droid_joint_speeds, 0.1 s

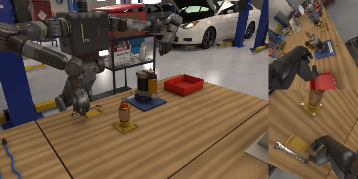R joints 95 62 -119 107 -97 64 -126, 365 -306 857, -58 8 -81, 81 -11 -58, 19, tips 15 30 124, 24 63 125, 6 63 125, -10 40 66, -22 39 59. L joints 75 59 -63 96 109 -77 -44, 457 236 1033, 0 -1 -100, -19 98 0, 14, tips 17 -27 107, 17 -67 108, 7 -43 74, -10 -40 66, -22 -39 59. Torso joints 323. Base. Camera 1147 -740 1312, -64 66 -39, 72 69 -2

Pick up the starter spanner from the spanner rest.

[-0.02, -0.02, 0.00, -0.03, -0.01, -0.03, 0.00, 0.80, 0.000, 0.000, 0.000, 0.000, 0.000, 0.000, 0.000, 0.000, 0.000, 0.000, 0.000, 0.000, 0.000, 0.000, 0.000, 0.00, 0.00, 0.00, 0.01, 0.00, 0.00, 0.00, 0.86, 0.000, 0.000, 0.000, 0.000, 0.000, 0.000, 0.000, 0.000, 0.000, 0.000, 0.000, 0.000, 0.000, 0.000, 0.000, 0.000, 0.000, 0.000, 0.00]
